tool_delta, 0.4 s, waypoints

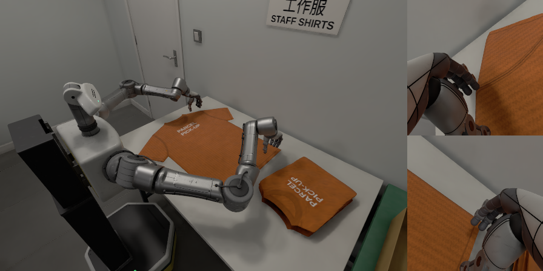R 336 720 785, 0 100 -1, 72 0 69, 61, tips 12 12 134, 25 89 135, 6 90 135, -11 90 131. L -74 730 1219, 0 100 0, -72 0 -70, 61, tips 12 -12 134, 24 -90 135, 6 -89 135, -11 -90 131. Base. Camera 792, -1 63 78, 100 2 0

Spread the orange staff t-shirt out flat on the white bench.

R501502553499500499499t500500500i500500500m500499500r500500500 L505499545501501500501t500500500i500500500m500500500r500500500
